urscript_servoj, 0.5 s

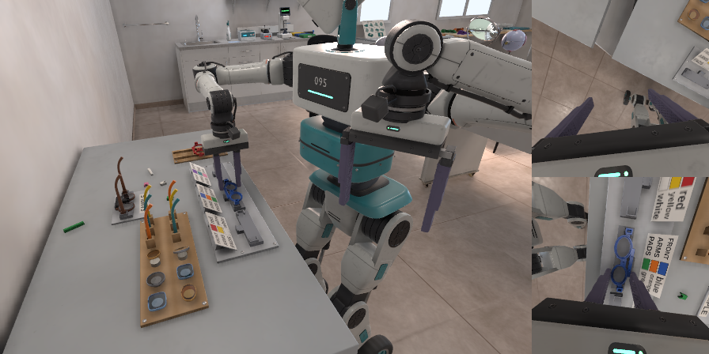R joints 85 43 -91 120 -94 88 1, 371 -145 41, -1 1 -100, 97 -22 -1, 44. L joints 138 81 -111 122 -70 109 -116, 320 370 219, 0 0 -100, 38 -93 0, 128. Torso joints 366. Base. Camera 719 649 534, -45 -75 -48, -85 53 -3
servoj([1.4893, 0.7436, -1.5862, 2.1002, -1.6483, 1.5346, 0.0123]) # right
rq_move(167) # right
servoj([2.4133, 1.4215, -1.9388, 2.1223, -1.2177, 1.9019, -2.0173]) # left
rq_move(0) # left
set_torso([0.366])
set_base([0.000, 0.000, 0.0000])

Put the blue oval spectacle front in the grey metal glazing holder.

servoj([1.4678, 0.7450, -1.5997, 2.0957, -1.6773, 1.5170, 0.0082]) # right
rq_move(169) # right
servoj([2.4130, 1.4204, -1.9390, 2.1215, -1.2176, 1.9016, -2.0172]) # left
set_base([0.000, 0.000, -0.0002])
